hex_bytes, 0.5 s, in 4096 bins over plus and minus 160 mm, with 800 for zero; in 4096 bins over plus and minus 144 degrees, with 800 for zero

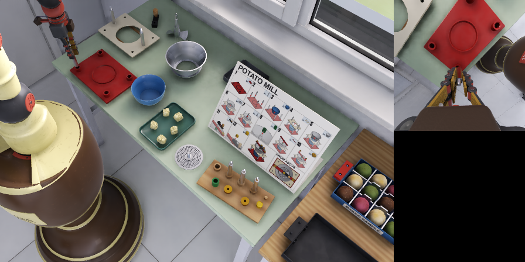R -516 1129 1088, 1 100 -1, 0 -1 -100, 13. Base. Camera 1254, 0 85 53, 100 0 0

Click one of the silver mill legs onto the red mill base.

7F87FC8128027FC801F0A800800800
